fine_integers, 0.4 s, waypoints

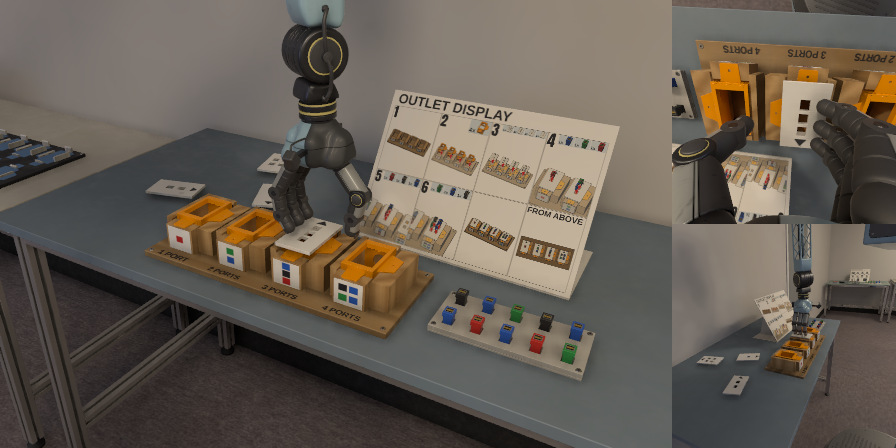R 546 -157 115, 2 -6 -100, -23 97 -6, 82, tips 0 -53 176, 30 51 178, 0 51 178, -30 52 178. Camera -120 -791 577, 66 60 -46, 68 -74 1
54634,-15711,11466,-3678,31097,-935,8158,0,-5349,17588,3034,5106,17831,0,5139,17810,-3034,5154,17804

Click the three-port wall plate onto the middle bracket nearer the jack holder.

55177,-18266,10204,-3545,31064,-1550,8250,0,-5393,17589,3034,5140,17833,0,5118,17810,-3034,5188,17806
